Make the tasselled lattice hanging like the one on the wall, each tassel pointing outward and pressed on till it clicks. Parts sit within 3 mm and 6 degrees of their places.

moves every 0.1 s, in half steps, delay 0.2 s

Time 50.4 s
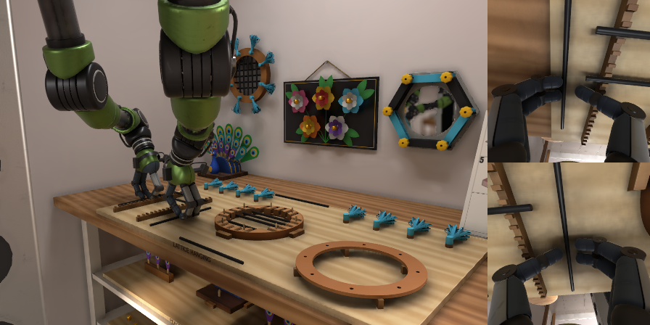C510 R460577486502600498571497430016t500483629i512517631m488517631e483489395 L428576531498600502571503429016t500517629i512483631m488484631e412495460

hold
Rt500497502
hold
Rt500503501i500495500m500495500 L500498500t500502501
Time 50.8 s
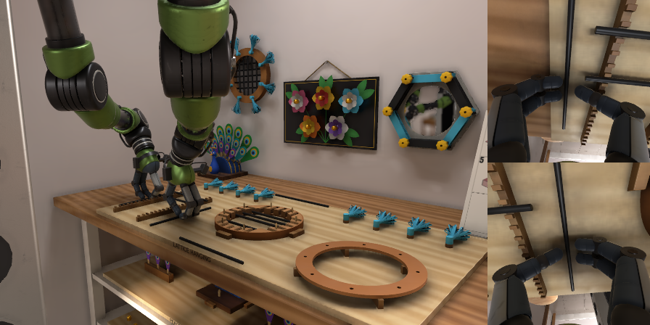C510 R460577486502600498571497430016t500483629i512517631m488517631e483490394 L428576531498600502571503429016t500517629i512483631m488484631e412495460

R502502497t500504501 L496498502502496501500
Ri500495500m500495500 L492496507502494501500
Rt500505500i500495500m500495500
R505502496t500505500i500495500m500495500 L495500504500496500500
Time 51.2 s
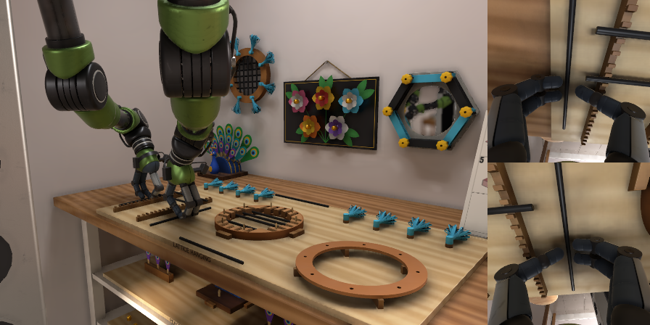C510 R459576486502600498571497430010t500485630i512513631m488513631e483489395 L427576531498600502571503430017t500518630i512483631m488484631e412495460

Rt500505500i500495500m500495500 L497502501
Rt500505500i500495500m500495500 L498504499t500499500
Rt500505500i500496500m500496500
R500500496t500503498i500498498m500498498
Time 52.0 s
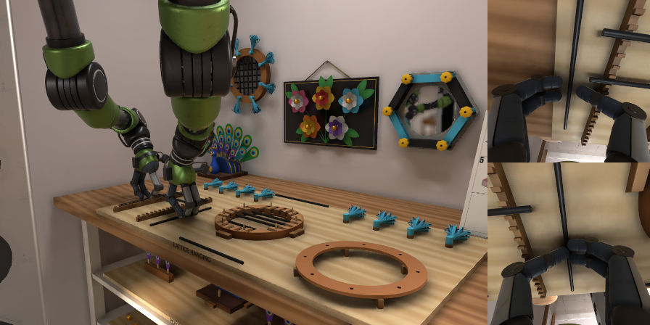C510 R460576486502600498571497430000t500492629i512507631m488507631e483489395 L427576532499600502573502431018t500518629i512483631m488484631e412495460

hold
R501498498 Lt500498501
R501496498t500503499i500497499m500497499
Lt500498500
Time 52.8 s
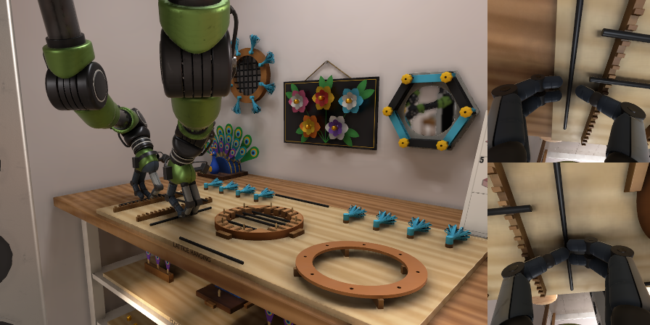C510 R460576486502600498571497430000t500492629i512506630m488506630e483490394 L427576532499600502573502431017t500518630i512483631m488484631e412495460

R499490497t500507496i500494497m500494497
R501486498
R500482500
R500480500t500509494i500493496m500493496
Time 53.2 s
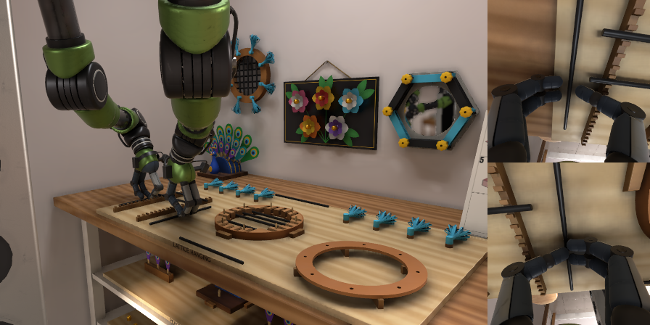C510 R460575486502600497571497430000t500492629i512506630m488506630e483490394 L427576532499600502573502431017t500518629i512483631m488484631e412495460

R501484498
hold
Rt500510493i500492495m500492495
hold
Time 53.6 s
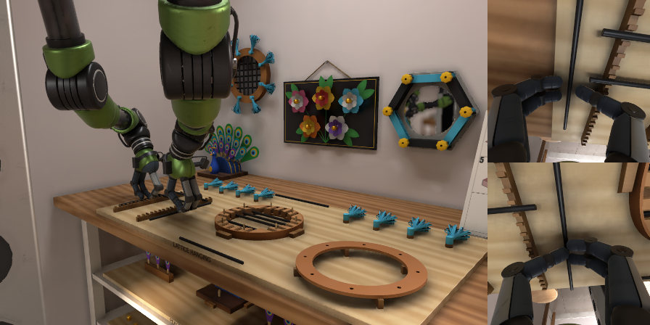C510 R460572486502600498571497430000t500492629i512506630m488506630e483490393 L427576532499600502573502431017t500517629i512483631m488484631e411495460

Rt500511492i500491495m500491495
Li500501500m500501500
R498494499 Lt500495500i500505500m500506500
R498488499t500513491i500490494m500490494 L497502498
R499474497 L497500498t500495500i500505500m500506500
R502460497500498500500 Lt500495501i500505500m500506500
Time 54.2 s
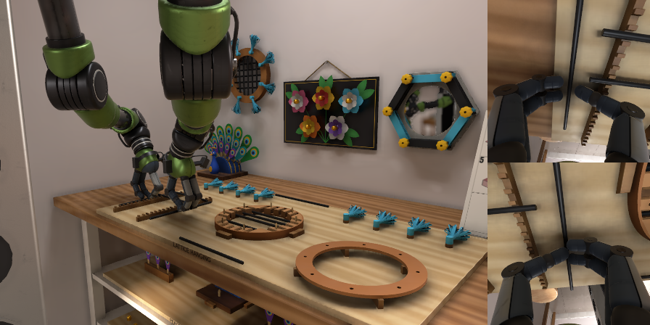C510 R460572486502600498571497430000t500492629i512506630m488506630e483490393 L427576532499600502573502431012t500516629i512486631m488486631e412495460

R508456493500492500500t500514490i500489493m500489493 Li500505500m500506500
R518462489500482500500 Lt500495500i500505499m500505499
R533474482499466497500t500515489i500488493 Lt500495500i500505500
R549486475498450496500 L499500497t500497498i500502499m500503498
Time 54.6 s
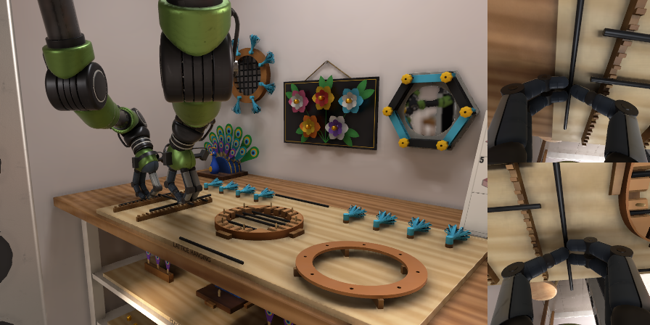C510 R461566486502600498573497432000t500492629i512506630m488506630e483491391 L427576532498600502573503431001t500511630i512492631m488493631e411495460

R564494468498434496500t500516488i500487492m500488492 L499498497
R575498462498422496500 L499498497i500501498
R582498457498414496500 Lt500497498i500503498m500505498
R585498456498410496500 L499496497t500497499
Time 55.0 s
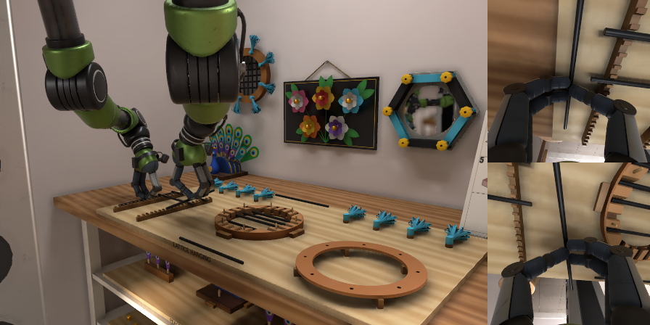C510 R469564482505600498589495454000t500492629i512506630m488506630e486492390 L426576532498600502573503431000t500509629i512493631m488493631e411495460

R587498455498408496500
R587498455498408495500 L499496497
R587498455500410496500
R586498454500410496500 Lt500496498m500505497
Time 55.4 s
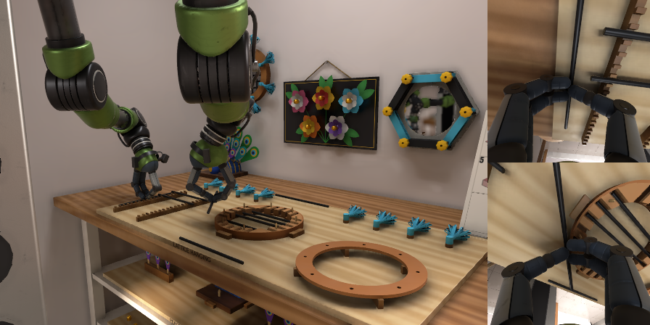C510 R483564475508600500600492503000t500492629i512506630m488506630e490492390 L426576532498600502573503431000t500508629i512494630m488494632e411495460

R580498456500416496500 L499496497
R573498461500424496500 Lt500495497i500503499m500506496
R557502468500440496500
R543504476499456497500 L501494498t500494496i500504498m500507495
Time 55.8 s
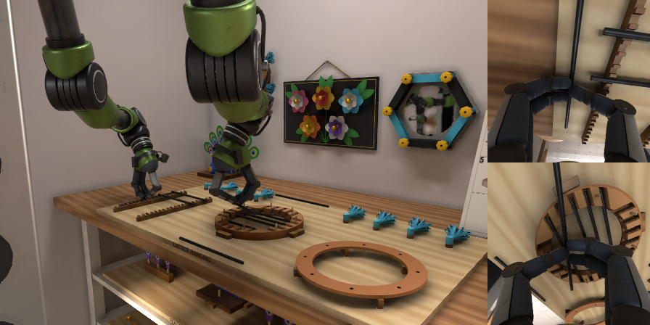C510 R496564468509599505587490549000t500492629i512506630m488506630e494492390 L426576532498600502573503431000t500509629i512495630m488494632e411495460

R528508484499472497500 L501492498
R515510490501484498500 L501488498t500492496m500508495
R506510494 L499484497t500492495i500504498
R502508497 L499480497t500492495m500509494
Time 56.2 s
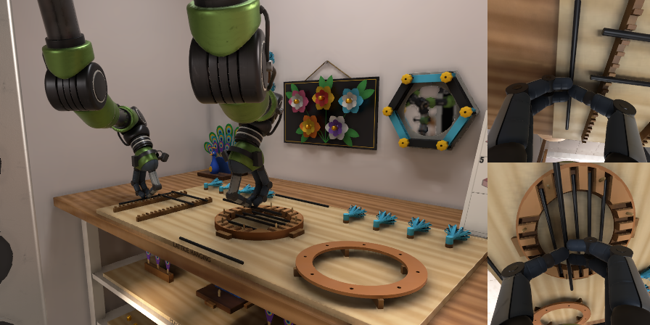C510 R503565465509599507572489569000t500492629i512506630m488506630e495492389 L426575532498600502573503431000t500508629i512497629m488494631e411495460

L499480497
Lt500491494i500503498m500511493
hold
hold
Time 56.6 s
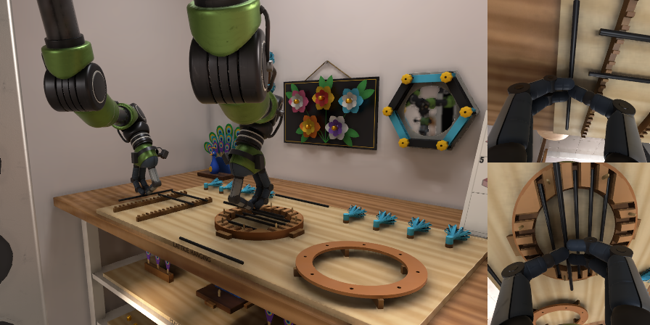C510 R504566465509599508570488570000t500492629i512506630m488506630e495492389 L426573532498600502573503431000t500508629i512499628m488494631e411495459

Lt500489493i500504498m500512492
hold
R499502497
R499510497499500502500 L501504498t500488492i500504497m500514491
R499518497 L501508498
R501526498 L501514498
R501530498497502501500 L501514498t500487491i500505497m500515490
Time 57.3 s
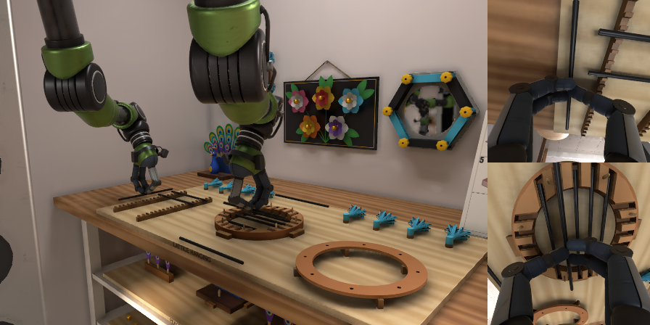C510 R504567465509599508570488570000t500492629i512506630m488506630e496492389 L426572532498600502573503431000t500508629i512500628m488494631e411495459

R501530498 L499512497
R500528500498500503500 Lt500486490i500506496m500516489
R499522497 L499502497
R499516497499500502500 Lt500485489m500517488
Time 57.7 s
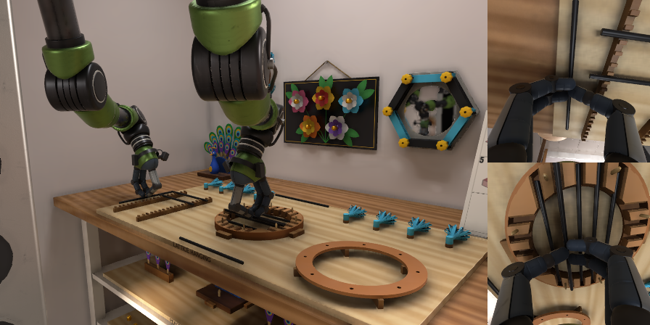C510 R504571465508599506571490570000t500492629i512506630m488506630e496491391 L427575532498600502573503431000t500508629i512500628m488494632e411495460

R499510497
hold
hold
hold
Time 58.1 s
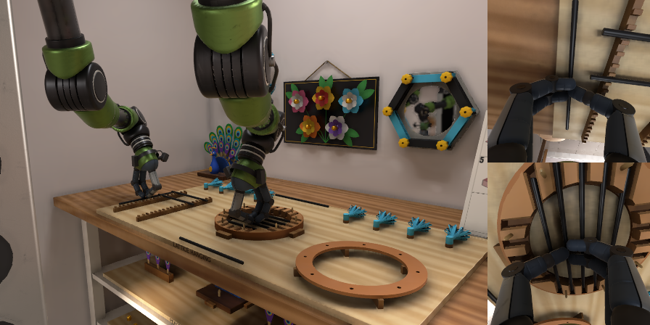C510 R504575465507600506571491570000t500492629i512506630m488506630e497490393 L426575532498600502573503431000t500507629i512500627m488493632e411495460

Rt500515488i500488492m500488493 Lt500486490i500506496
R499498497t500508495i500494497m500494497 Lt500493496i500503498m500509495
R499496497t500499500i500500501m500500501 Lt500501500i500499500m500501500
Rt500498500i500502500m500502500 L501496498t500502500i500498500m500498500
Rt500497500i500503500m500503500 Lt500503500i500497500m500497500
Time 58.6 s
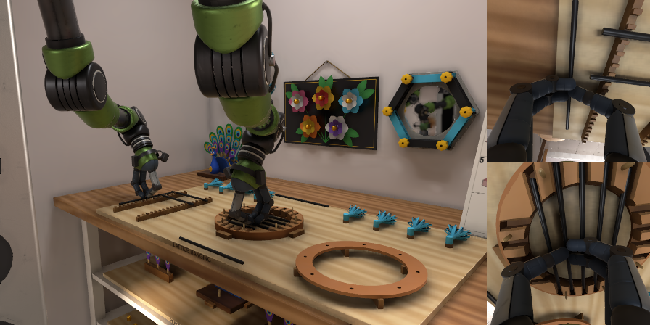C510 R504575465507600506571491570000t500492629i512506630m488506631e497490394 L426575532498600502573503431000t500508629i512500628m488494632e411495460

R501496498t500494500i500507499m500507499 L499494497t500506500i500492500m500493500
R501494498t500493500i500509500m500509500 L499494497t500508500i500488501m500490499
R501488498 L499490497i500488502m500492499
R499480497 L501486498i500491502
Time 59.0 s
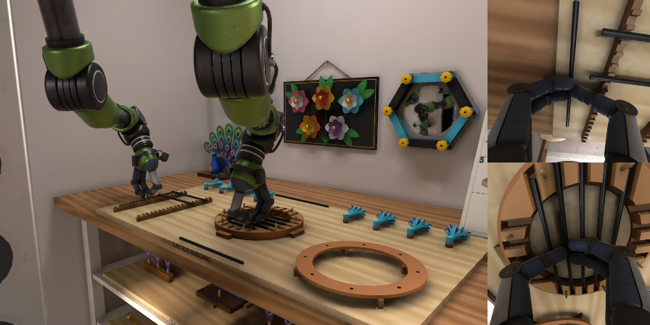C510 R504575465507600506571491570003t500488629i512509630m488509631e497490393 L427575532498600502573503431000t500511629i512497628m488491632e411495460

R499466497505500496500t500498500i500502500m500502500 L501484498i500495502
R499452493509500492500 L501484498
R498438478515500486500 L499488497
R498432460520500481500
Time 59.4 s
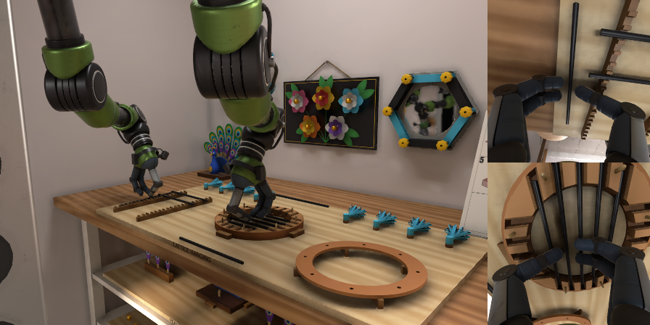C510 R504572465508600506571490570016t500483629i512516631m488516631e496490392 L427573532498600502573503431016t500517629i512485630m488483631e411495459

R497438432521498480500
R499452405520498481500 Lm500501500
R501470376515498486500
R500484358510498490500
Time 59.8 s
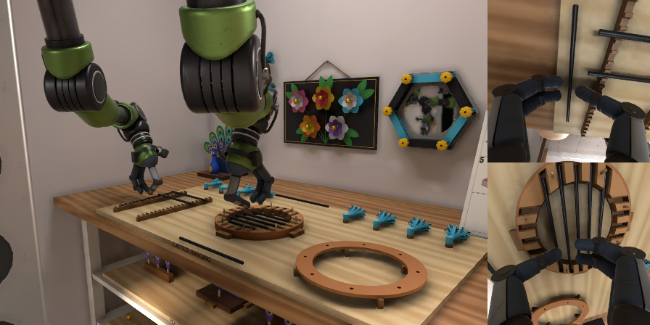C510 R504562460516597515569478568017t500482629i512516630m488516631e493496379 L426572532498600502573503431017t500517629i512484631m488483631e411495459

R501492353
R501496360
R502498384
R501500409499500502500
